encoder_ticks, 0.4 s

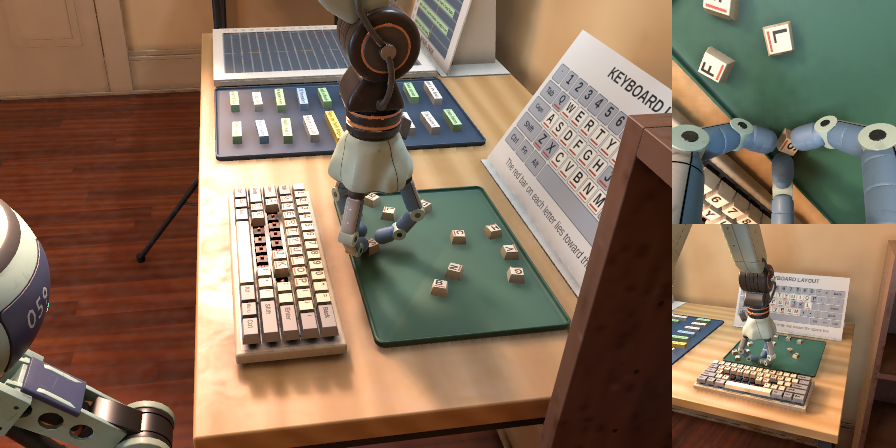R joints -3 28 112 -2 30 66, 431 26 12, 0 0 -100, 49 -87 0, 15, tips 0 -15 131, 15 6 132, -14 7 133. Torso joints 211. Base. Camera 325 -637 480, 8 83 -55, 100 -9 1
2009,2370,3317,2028,2389,2796,15,0,-15,131,15,6,132,-14,7,133,211,0,0,2048

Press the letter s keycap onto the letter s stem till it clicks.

2009,2363,3319,2028,2395,2796,0,0,-15,131,10,6,130,-9,6,130,211,0,0,2048
